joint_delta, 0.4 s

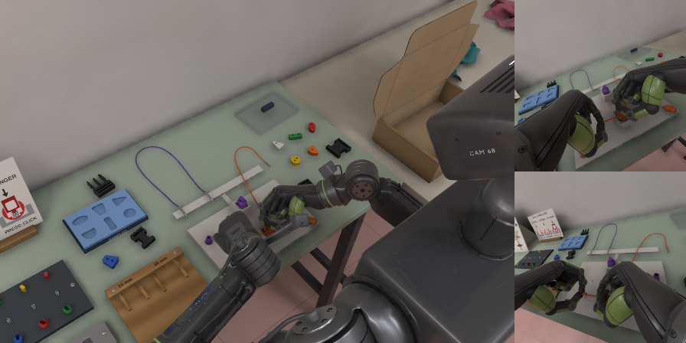R joints 1 15 -24 127 33 -69 56, 371 8 52, -11 79 -61, 99 1 -17, 0, tips 18 41 105, 20 51 107, 6 45 63, -10 43 56, -22 42 51. L joints 37 45 -69 136 13 -71 86, 371 48 47, 7 -40 -91, -99 7 -10, 0, tips 18 -38 107, 19 -50 108, 7 -45 63, -11 -43 56, -22 -42 51. Torso joints 393. Base. Camera -49 461 901, 48 -47 -74, -63 -77 8

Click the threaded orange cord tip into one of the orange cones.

R499500500498500502499500t500506497i500494496m500500500r500500500l501499501 L604495484514620427358500t501492495i502508494m500500501r500500500l500500500 B500500500
